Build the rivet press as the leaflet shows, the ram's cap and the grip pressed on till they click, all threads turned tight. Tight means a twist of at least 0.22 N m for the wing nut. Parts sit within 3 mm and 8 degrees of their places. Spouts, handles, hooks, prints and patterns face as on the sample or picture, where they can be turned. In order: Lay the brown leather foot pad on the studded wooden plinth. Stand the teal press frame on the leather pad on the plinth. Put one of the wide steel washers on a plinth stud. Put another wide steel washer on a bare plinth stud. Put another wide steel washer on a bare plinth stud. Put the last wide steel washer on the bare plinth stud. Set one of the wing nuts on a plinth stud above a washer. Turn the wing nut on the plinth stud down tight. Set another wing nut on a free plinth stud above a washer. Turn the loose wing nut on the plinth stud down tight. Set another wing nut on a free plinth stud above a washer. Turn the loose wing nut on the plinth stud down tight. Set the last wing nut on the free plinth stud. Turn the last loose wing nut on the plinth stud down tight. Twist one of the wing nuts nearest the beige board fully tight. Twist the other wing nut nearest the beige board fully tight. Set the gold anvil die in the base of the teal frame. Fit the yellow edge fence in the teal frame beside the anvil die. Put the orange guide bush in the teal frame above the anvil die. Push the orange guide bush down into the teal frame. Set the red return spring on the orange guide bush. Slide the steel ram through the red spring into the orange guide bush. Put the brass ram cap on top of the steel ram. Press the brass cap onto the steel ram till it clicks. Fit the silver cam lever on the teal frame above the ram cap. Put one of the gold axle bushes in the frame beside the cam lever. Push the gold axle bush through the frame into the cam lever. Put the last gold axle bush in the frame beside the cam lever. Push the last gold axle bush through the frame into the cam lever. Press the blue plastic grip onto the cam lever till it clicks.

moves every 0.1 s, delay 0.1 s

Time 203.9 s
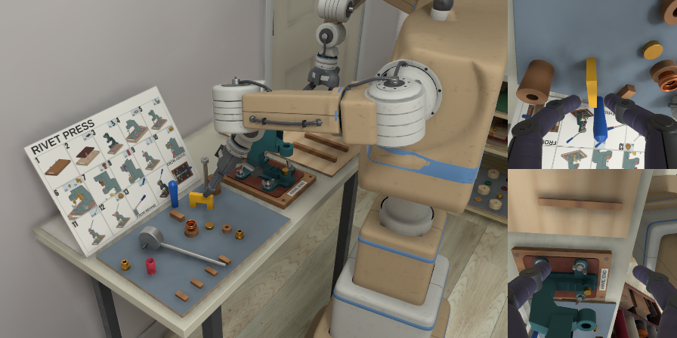C533 R546669573489598486581500441090t500447646i500553646e585583621 L472691517451587510479500402025t500521646i500480646e494606464

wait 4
L502498499
hold
hold
hold
L500508499
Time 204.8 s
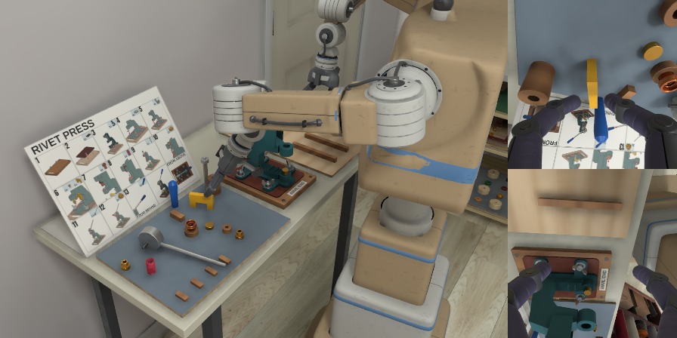C533 R546669573489598486581500441090t500447646i500553646e585583621 L472692517451587510479500402025t500521646i500480646e494606464

L500516499
L500517499
L501512499
L501506498
hold
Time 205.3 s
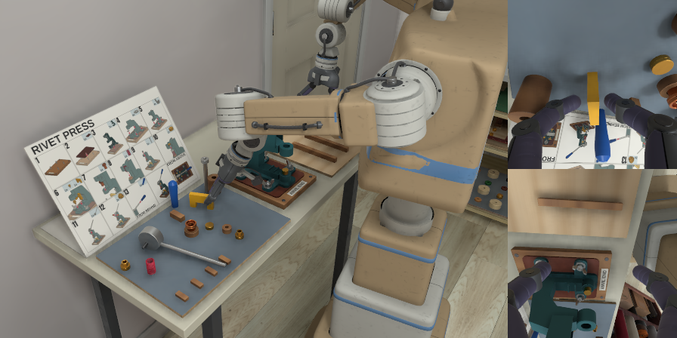C533 R546669573489598486581500441090t500447646i500553646e585583621 L472699517451587510479500402025t500521646i500480646e495610464

hold
hold
L500499499t500495500i500504500
hold
Lt500495500i500505500
Lt500495500i500505500
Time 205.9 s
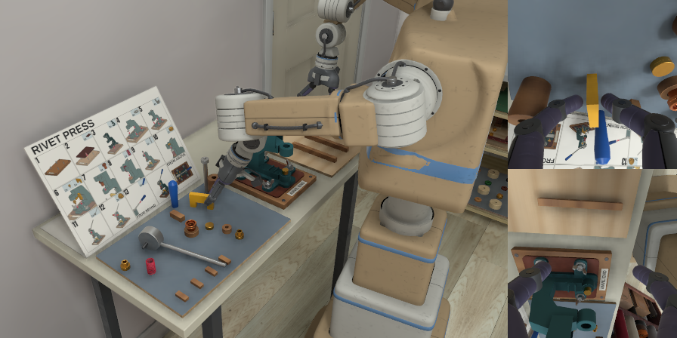C533 R546669573489598486581500441090t500447646i500553646e585583621 L472699517451587510479500402019t500518646i500482646e495611464

Lt500495500i500504500
Lt500495500i500505500
Lt500495500i500505500
Lt500492496i500514494
Lt500482490i500527485
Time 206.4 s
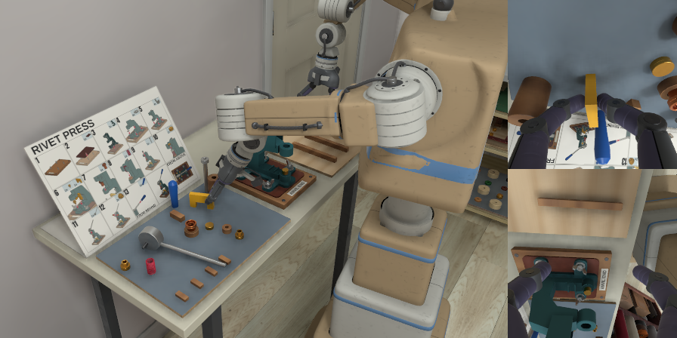C533 R546669573489598486581500441090t500447646i500553646e585583621 L472699517451587510479500402008t500512647i500487647e495611464

Lt500475485i500537476
Lt500476486i500535478
Lt500476486i500536477
hold
hold
L502489498500501500500
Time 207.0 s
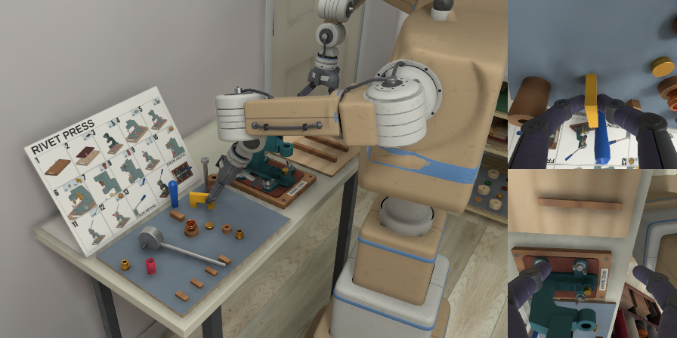C533 R546669573489598486581500441090t500447646i500553646e585583621 L472699517451587510479500402005t500510645i500488646e495611464

L503480497500504500500
L507481495499512501500
L512485492498520502500
L516487490498527503500e487485475
L517488491498531503500e486484470
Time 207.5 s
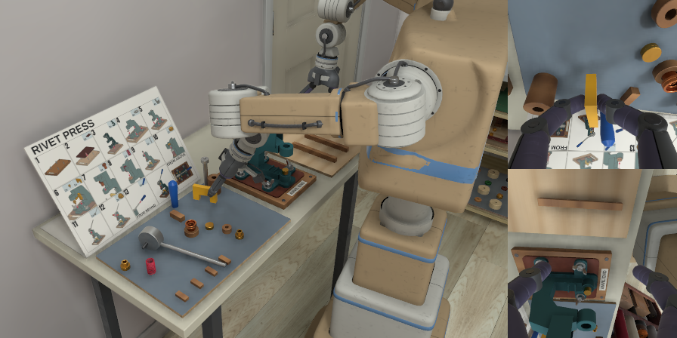C533 R546669573489598486581500441090t500447646i500553646e585583621 L475692516452586517463498407005t500510645i500488646e492606459

L516488494499533503500e489485468
L515488498499534502500
L514490503498533501500
L512491507498533500500
L511491510498534499500
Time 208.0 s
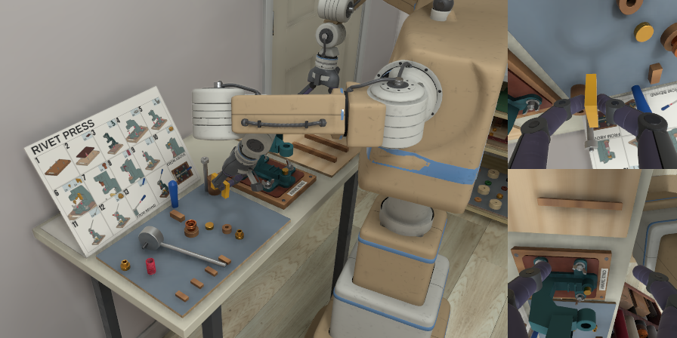C533 R546669573489598486581500441090t500447646i500553646e585583621 L483687515465585539418493443005t500510645i500488646e486599444

L511491512498534499500
L511491513498534500500
L511492512498533500500e500488505
L512493511499534499500
L513495511499535498500
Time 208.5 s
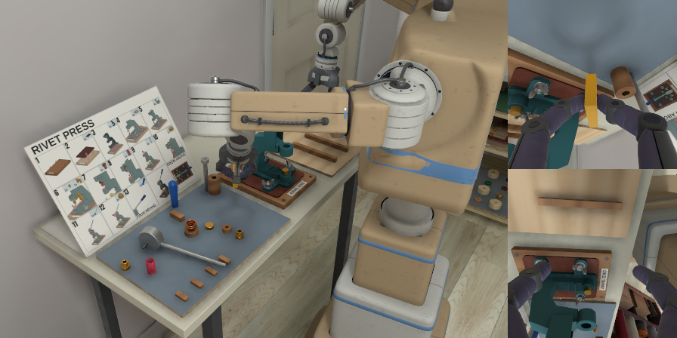C533 R545669573489598486581500441090t500447646i500553646e585583621 L489683521491587548400492496005t500510645i500488646e486593440

L514498510500534496500
L516502511500531494500
L521507518500523495500
L526509528500513497500
L530508535500506499500
